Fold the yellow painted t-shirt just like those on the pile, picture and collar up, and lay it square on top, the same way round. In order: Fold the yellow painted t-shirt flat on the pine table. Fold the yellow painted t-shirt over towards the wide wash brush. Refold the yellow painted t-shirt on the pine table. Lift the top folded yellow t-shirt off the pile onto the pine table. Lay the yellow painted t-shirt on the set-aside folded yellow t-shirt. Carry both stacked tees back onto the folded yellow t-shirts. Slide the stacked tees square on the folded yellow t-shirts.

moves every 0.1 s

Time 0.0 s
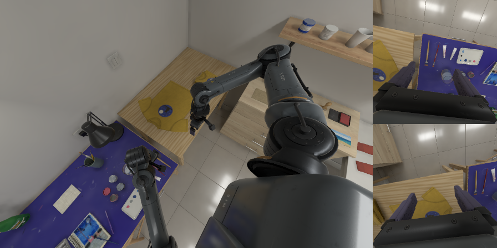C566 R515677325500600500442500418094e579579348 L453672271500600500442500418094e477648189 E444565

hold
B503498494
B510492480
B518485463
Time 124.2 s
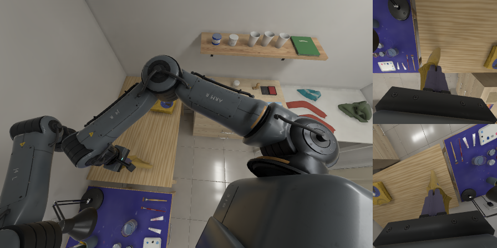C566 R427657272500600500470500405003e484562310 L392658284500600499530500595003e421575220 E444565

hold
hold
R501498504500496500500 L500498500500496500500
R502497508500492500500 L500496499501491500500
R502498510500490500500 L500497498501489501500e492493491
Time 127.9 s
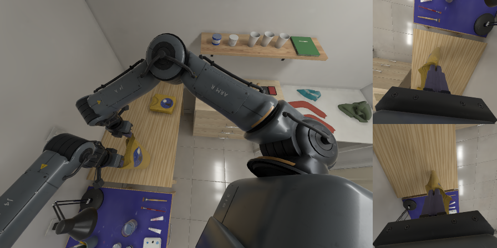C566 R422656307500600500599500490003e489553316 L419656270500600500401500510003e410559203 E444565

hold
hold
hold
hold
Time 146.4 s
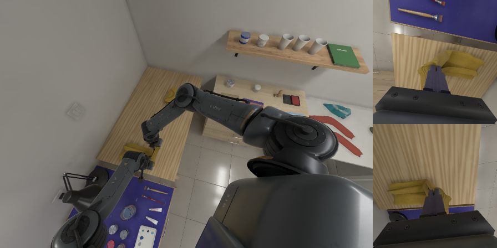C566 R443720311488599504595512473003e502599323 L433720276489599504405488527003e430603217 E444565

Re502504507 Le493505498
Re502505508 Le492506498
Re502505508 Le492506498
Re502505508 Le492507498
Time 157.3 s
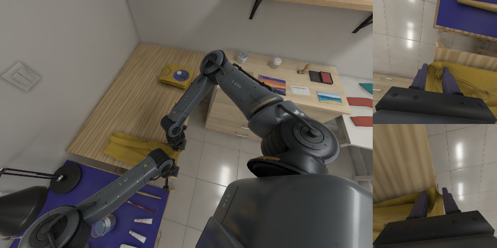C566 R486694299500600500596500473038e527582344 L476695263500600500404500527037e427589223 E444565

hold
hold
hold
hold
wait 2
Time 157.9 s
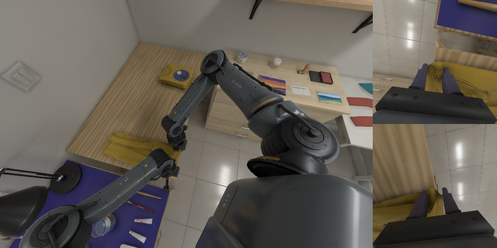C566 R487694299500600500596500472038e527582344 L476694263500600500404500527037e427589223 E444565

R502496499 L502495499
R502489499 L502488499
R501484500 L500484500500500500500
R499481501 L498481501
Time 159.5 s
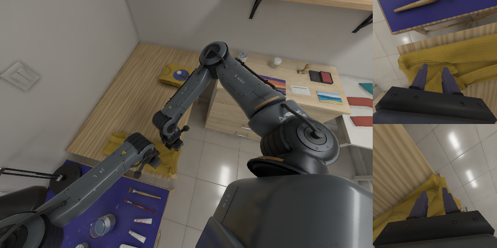C566 R481679296500600500575500434037e525575345 L452679276494600498425497566037e424571224 E444565

R493494497501516500500 L467494516499516502500
R492494497500517500500 L467494516499517502500
R492494496500517500500 L467494517499517503500
R493494497500516499500 L466494517499517503500
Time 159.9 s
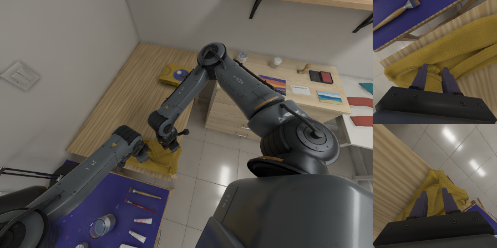C566 R478676295500600500556500417037e522575343 L437676283490599498444496583037e426567226 E444565

R492494496500517500500 L466494517499517502500e507490508
R492494497500517500500 L466493517499517502500e507492508
R492494497500517500500 L467493518499517502500e506502507
R492494497500517500500 L467494517499517503500e504511505
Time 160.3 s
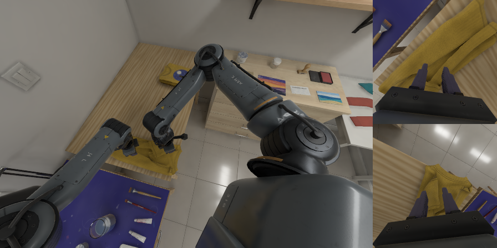C566 R474674293500600500532500405037e520576342 L422674292487599499468497595037e429566229 E444565

R493494496500516500500 L467494516499517503500e505513506
R493494496500516500500e491492496 L468495516499516502500e510510508
R493494497500516500500e489486495 L470496516499515502500
R493494498500515500500 L470495516499515502500
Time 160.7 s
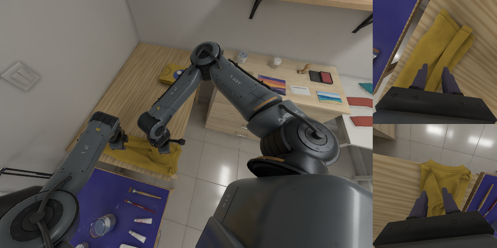C566 R471671292500600500508500400037e516572341 L408671299484599501492498600037e434570233 E444565

R494495497500514500500 L471495514500515502500
R494495497500513500500 L473496513500514502500
R494496497500513500500 L475496512499512502500
R495496498500512500500 L483495511500509502500e525526512
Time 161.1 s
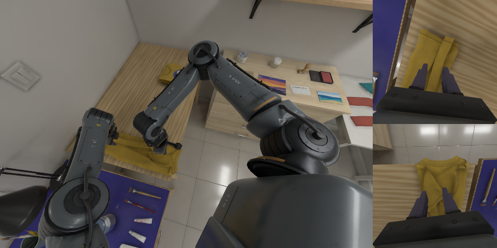C566 R468668291500600500486500401037e514572340 L396669305482598503513499599037e443577238 E444565

L493497506501505501500e514517505
L497500500500501501500e504505501
R500501499500500500500 Le501501500
hold
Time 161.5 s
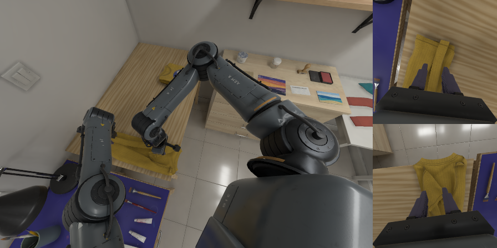C566 R468668290500600500481500402037e514572339 L394668306481598504518499598037e447582240 E444565

R500500500
R499499499 L499500499 B500500499
R497500498 L497500497 B500500497
R496500498500499500500 L496500494500499500500 B500500494
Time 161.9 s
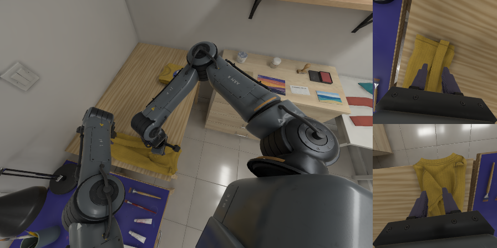C566 R467668290500600500481500402037e513572339 L394668306481598504518499598037e446582239 E444565

R496500497500498500500 L495500491500498500500 B500500492
R495500495500498500500 L493500489500497500500 B500500490
R493500494500497500500 L491500487500497500500 B500500487
R492500493500497500500 L490500485500497500500 B500500485
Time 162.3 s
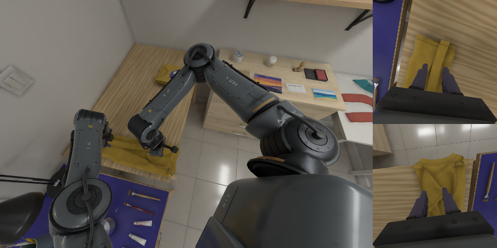C566 R465668288500600500484500401037e510572337 L391668301481598504514499599037e440579236 E444565

R491500492500497500500 L490500484500497500500 B500500484
R490500491500496500500 L490499482500497500500 B500500483
R490500490500496500500 L489499480500496500500 B500500481
R490500490500496500500 L488500479500496500500 B500500479
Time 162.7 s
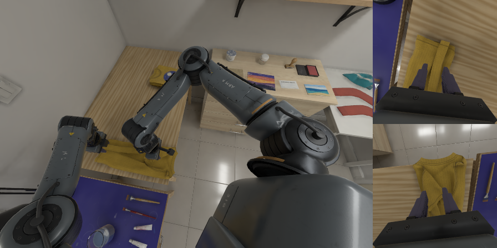C566 R461668285500600500489500401037e507572334 L387668294480598503510499600037e429575229 E444565

R490500490500496500500e488498490 L489500479500496499500 B500500478
R489500489500496500500e487496489 L489500477500495499500 B500500478
R488500488500495500500 L488500476500495500500 B500500478
R489500487500495500500 L489501475500496500500 B500500477
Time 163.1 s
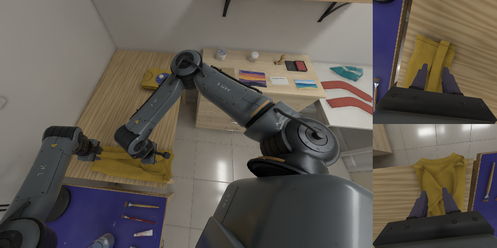C566 R455668279501600500497500400037e500572329 L380669283480598501502499600037e420572219 E444565

R490499487500495500500 L489500475500495500500 B500500477
R490500488500495500500 L490500476500495500500 B500500477
R490500488500496500500 L490499476500496500500 B500500478
R491500488500496500500 L491500476500496500500 B500500479
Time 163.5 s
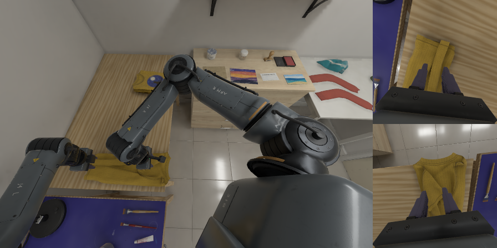C566 R451668274501600500504500400037e495572324 L376668272480598500495499600037e413570209 E444565

R491500488500496500500 L492500477500496500500 B500500479
R492500489500496500500 L493500479500496500500 B500500480
R493500490500496500500 L494500480500496499500 B500500482
R493500490500497500500 L494500481500497500500 B500500484
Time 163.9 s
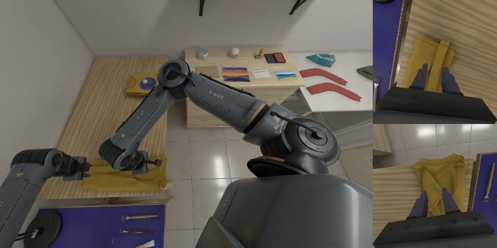C566 R447668269501600500510500401037e491573320 L372668263481598499488499599037e409569201 E444565

R494500490500497500500 L495500484500497500500 B500500485
R495500492500497501500 L496500486500497500500 B500500487
R496500495 L497500488500498500500 B500500489
R497500495500499500500 L497500491500498500500 B500500492
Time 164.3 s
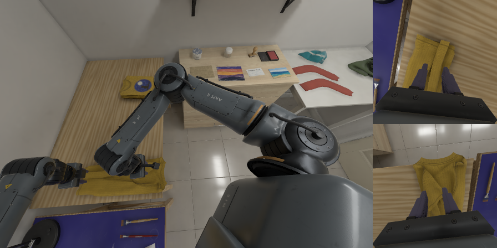C566 R445668265500600500514500401037e489573317 L370668257480598498485499599037e406569196 E444565

R498500496 L498500493 B500500494
R498500498500499500500 L499500496 B500500496
L500500498
R500500500
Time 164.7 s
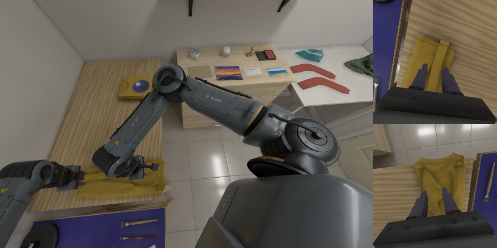C566 R444668264500600500515500401037e488573315 L370668254480598498483499599037e406569193 E444565

hold
hold
hold
R496505499500501500500e495497494 L495504501500501500511
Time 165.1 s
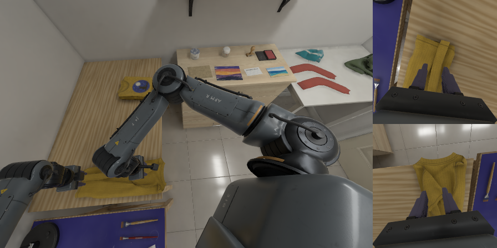C566 R444669264500600500515500401037e488573315 L369669254480598498483499599037e406569193 E444565

R492510497e493496490 L490509502500502501500
R489512496500502500500e492501488 L486512502499502501500
R488514496500503500500e492506487 L484513503499503501500
R487515496 L484514503500503501500
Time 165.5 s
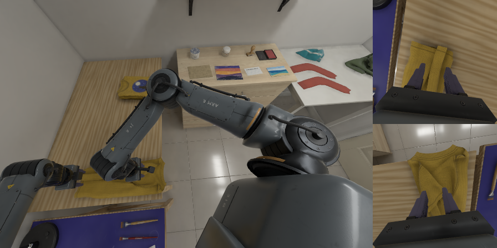C566 R439673263501600501512500401037e485572310 L364673255479598498487500599048e408572198 E444565

R486515495500502501500 L483514504500503502500
R486516495500503501500 L483515503500503502500
R488515496500503500500 L485514503500503502500
R489513496500502500500e497514488 L486512503499502501500
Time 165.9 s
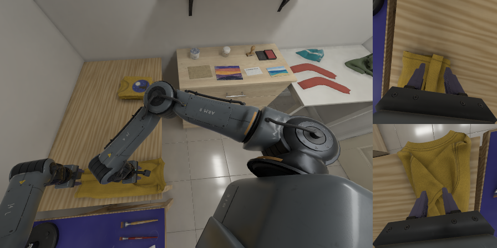C566 R433681261500600500508500400037e482578304 L356680257477597498492500600048e411578204 E444565

R491511497 L488509503499502501500
R495506499500501500500 L494505502
L498503499
hold
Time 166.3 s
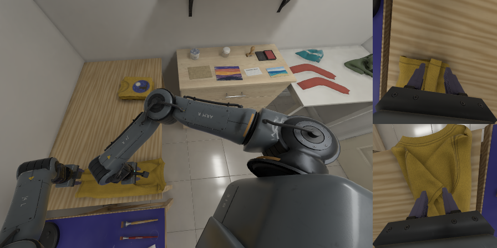C566 R431684260501600500507500400037e481582301 L353683257476597498493500600048e415583209 E444565

hold
R500500501 L500500501
hold
R500501500500500501511 L500503500
